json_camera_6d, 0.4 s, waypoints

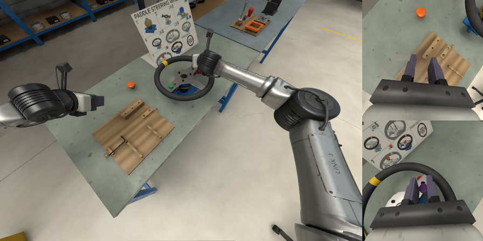R 92 -310 607, -9 -53 85, 100 -9 5, 20. L -330 -79 468, 13 -21 97, 98 18 -10, 29. Base. Head 0 63. Camera 565, 0 -45 -89
{"right": {"position": [0.092, -0.310, 0.607], "rotation": [-0.050, -0.847, -0.530, 0.995, -0.088, 0.046], "gripper": 0.020}, "left": {"position": [-0.330, -0.079, 0.468], "rotation": [0.153, -0.962, -0.228, 0.979, 0.178, -0.097], "gripper": 0.029}, "base": [0.000, 0.000, 0.000], "head": [-0.001, 1.099]}

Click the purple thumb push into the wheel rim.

{"right": {"position": [0.084, -0.304, 0.634], "rotation": [-0.014, -0.849, -0.528, 1.000, -0.025, 0.013], "gripper": 0.000}, "left": {"position": [-0.329, -0.079, 0.469], "rotation": [0.152, -0.962, -0.228, 0.979, 0.178, -0.098], "gripper": 0.029}, "base": [0.000, 0.000, 0.000], "head": [-0.001, 1.099]}
